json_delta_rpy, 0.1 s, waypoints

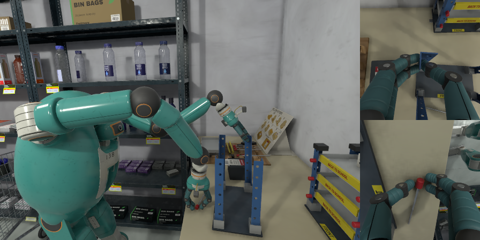R 498 -46 17, -5 13 -99, -100 6 6, 19, tips 0 -19 145, 12 18 147, -12 17 146. L 724 106 255, 60 -8 -80, -14 -99 -1, 0, tips 0 6 144, 12 -6 145, -12 -6 146. Base. Camera 507 -781 539, -9 97 -21, 100 8 -3

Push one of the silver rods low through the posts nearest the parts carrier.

{"right": {"position": {"x": -0.3, "y": 0.1, "z": -0.7}, "rotation": {"roll": 0.2, "pitch": 0.2, "yaw": 0.2}, "grip": 0.16, "thumb": {"thumb_x": 0.0, "thumb_y": 0.2, "thumb_z": 0.5}, "index": {"index_x": 0.0, "index_y": -0.3, "index_z": -0.7}, "middle": {"middle_x": 0.0, "middle_y": 0.1, "middle_z": -0.1}}, "left": {"position": {"x": -3.5, "y": 1.2, "z": -9.7}, "rotation": {"roll": -0.3, "pitch": 0.9, "yaw": -0.3}, "thumb": {"thumb_x": 0.0, "thumb_y": -22.4, "thumb_z": -14.4}, "index": {"index_x": 0.0, "index_y": 18.0, "index_z": -9.8}, "middle": {"middle_x": 0.0, "middle_y": 18.7, "middle_z": -9.9}}, "base": {"forward": 0.1, "left": 0.1, "turn_left": 0.0}}
